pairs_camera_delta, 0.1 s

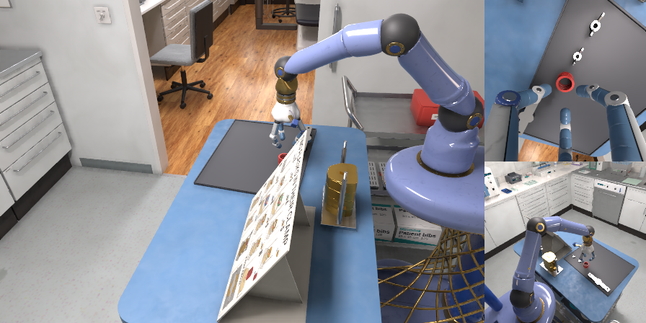R 143 -68 1274, 4 82 57, -95 -14 28, 43, tips 0 -33 146, 24 14 145, -24 14 145. Base. Camera 779, -4 -82 -57

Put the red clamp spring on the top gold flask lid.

position x=-2 y=+20 z=+19 rotation rx=+0.2 ry=-0.4 rz=+0.5 grip=+8 thumb thumb_x=+0 thumb_y=-2 thumb_z=+1 index index_x=+5 index_y=+3 index_z=+1 middle middle_x=-5 middle_y=+3 middle_z=+1 | base forward=+0 left=+0 turn_left=+0.0
